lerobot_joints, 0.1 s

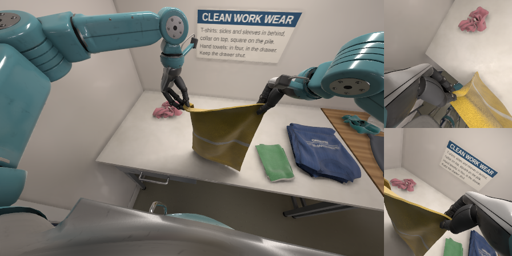R joints 76 47 -58 127 59 -91 73, 444 -146 1262, 3 21 -98, 100 0 3, 0, tips 15 37 125, 21 47 125, 4 48 126. L joints 106 28 -96 89 108 -98 140, 444 104 1240, -22 -55 -81, -6 -82 57, 0, tips 16 -35 124, 22 -49 125, 5 -48 126. Torso joints 484. Base. Head 10 50. Camera 99 14 1536, 63 11 -77, 18 -98 0
{"right_j1.pos": 76.0, "right_j2.pos": 47.2, "right_j3.pos": -58.2, "right_j4.pos": 126.6, "right_j5.pos": 58.5, "right_j6.pos": -90.8, "right_j7.pos": 73.4, "right_grip.pos": 0, "right_thumb_x.pos": 15.3, "right_thumb_y.pos": 36.8, "right_thumb_z.pos": 124.8, "right_index_x.pos": 21.2, "right_index_y.pos": 47.2, "right_index_z.pos": 124.6, "right_middle_x.pos": 4.5, "right_middle_y.pos": 48.2, "right_middle_z.pos": 126.0, "left_j1.pos": 105.6, "left_j2.pos": 27.7, "left_j3.pos": -96.0, "left_j4.pos": 88.5, "left_j5.pos": 107.6, "left_j6.pos": -97.6, "left_j7.pos": 140.5, "left_grip.pos": 0, "left_thumb_x.pos": 15.9, "left_thumb_y.pos": -35.4, "left_thumb_z.pos": 124.4, "left_index_x.pos": 22.0, "left_index_y.pos": -48.9, "left_index_z.pos": 125.2, "left_middle_x.pos": 4.8, "left_middle_y.pos": -47.9, "left_middle_z.pos": 125.7, "t1.pos": 483.7, "forward.pos": 0.0, "left.pos": 0.0, "turn_left.pos": 0.0, "pan.pos": 10.1, "tilt.pos": 50.0}

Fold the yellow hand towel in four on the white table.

{"right_j1.pos": 74.3, "right_j2.pos": 47.8, "right_j3.pos": -58.5, "right_j4.pos": 123.1, "right_j5.pos": 56.3, "right_j6.pos": -87.0, "right_j7.pos": 70.1, "right_grip.pos": 0, "right_thumb_x.pos": 20.2, "right_thumb_y.pos": 75.7, "right_thumb_z.pos": 104.8, "right_index_x.pos": 17.4, "right_index_y.pos": 24.3, "right_index_z.pos": 112.2, "right_middle_x.pos": 4.9, "right_middle_y.pos": 34.3, "right_middle_z.pos": 117.9, "left_j1.pos": 104.4, "left_j2.pos": 24.0, "left_j3.pos": -96.4, "left_j4.pos": 81.8, "left_j5.pos": 106.0, "left_j6.pos": -97.7, "left_j7.pos": 137.3, "left_grip.pos": 0, "left_thumb_x.pos": 20.5, "left_thumb_y.pos": -72.8, "left_thumb_z.pos": 105.7, "left_index_x.pos": 17.9, "left_index_y.pos": -23.5, "left_index_z.pos": 111.4, "left_middle_x.pos": 5.3, "left_middle_y.pos": -34.3, "left_middle_z.pos": 118.0, "t1.pos": 483.7, "forward.pos": 0.0, "left.pos": 0.0, "turn_left.pos": 0.0, "pan.pos": 10.1, "tilt.pos": 50.0}
